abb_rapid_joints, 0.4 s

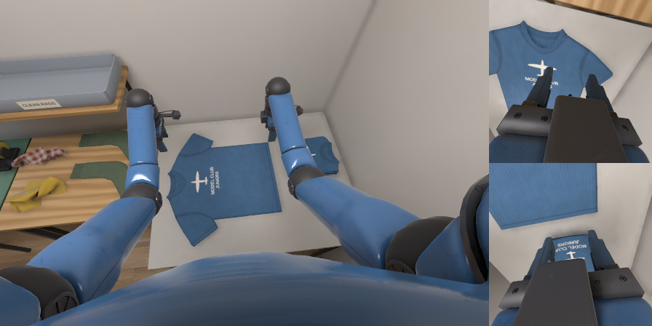R joints -4 33 70 0 -103 -86, 624 -173 991, 0 0 -100, 100 0 0, 58. L joints 4 32 71 0 -103 86, 623 257 990, 1 0 -100, 100 1 1, 58. Torso joints 798. Base. Camera 96 -7 1707, 48 -5 -87, -11 -99 0
T_ROB_R: MoveAbsJ [-4.4,32.8,70.5,0.3,-103.3,-85.8], vmax, fine, tool0;
T_ROB_R: g_MoveTo 58.0;
T_ROB_L: MoveAbsJ [4.4,32.3,71.2,-0.1,-103.2,86.0], vmax, fine, tool0;
T_ROB_L: g_MoveTo 58.0;
Set_torso [798.5];
Set_base [0.0,0.0,0.0];

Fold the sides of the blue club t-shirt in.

T_ROB_R: MoveAbsJ [-4.4,32.8,71.4,0.3,-104.2,-85.8], vmax, fine, tool0;
T_ROB_L: MoveAbsJ [4.4,32.5,71.9,-0.1,-104.1,86.0], vmax, fine, tool0;
Set_torso [753.8];
Set_base [-0.1,0.2,0.0];
